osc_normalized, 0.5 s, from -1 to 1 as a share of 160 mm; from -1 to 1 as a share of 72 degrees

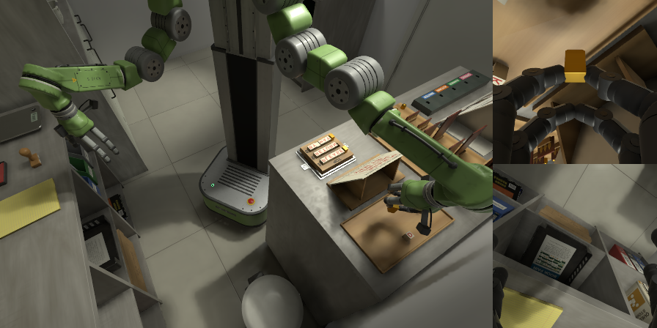R 503 -251 120, 0 0 -100, 0 100 0, 126, tips 18 -74 147, 18 74 147, -18 74 147, -18 -74 147. L 267 658 95, -35 -20 -92, 20 -97 13, 13, tips 19 14 146, 18 -15 146, -18 -5 143, -18 6 143. Base. Camera 750 458 736, -52 -30 -80, -45 89 -4

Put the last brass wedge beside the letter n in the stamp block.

[0.000, 0.000, 0.000, 0.000, 0.000, 0.000, -1.00, 0.000, 0.000, 0.000, 0.000, 0.000, 0.000, 0.000, 0.000, 0.000, 0.000, 0.000, 0.000, -0.445, 0.253, 0.550, -0.088, -0.053, -0.356, 1.00, 0.000, 0.017, 0.006, 0.000, -0.026, 0.013, 0.000, -0.018, 0.011, 0.000, 0.014, 0.016, 0.000, 0.000, 0.000]
